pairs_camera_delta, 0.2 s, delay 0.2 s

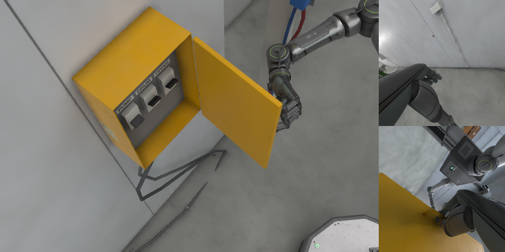R 231 8 1188, -63 69 -35, 77 54 -34, 0, tips 18 56 145, 28 61 149, 5 51 143, -12 51 66, -26 50 60. L 68 817 860, 9 43 90, 99 -10 -5, 114, tips 18 13 147, 25 -124 148, 5 -124 149, -15 -125 145, -33 -123 122. Camera 2282, -9 -43 -90

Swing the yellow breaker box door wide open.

R: position x=+42 y=-66 z=+27 rotation rx=-1.6 ry=-5.2 rz=-9.6 thumb thumb_x=+1 thumb_y=+5 thumb_z=-2 index index_x=-1 index_y=-5 index_z=-2 middle middle_x=+0 middle_y=-1 middle_z=-1 ring ring_x=+0 ring_y=+0 ring_z=+0 little little_x=+1 little_y=+0 little_z=+1 | L: position x=-1 y=-1 z=+0 rotation rx=-0.1 ry=+0.0 rz=+0.0
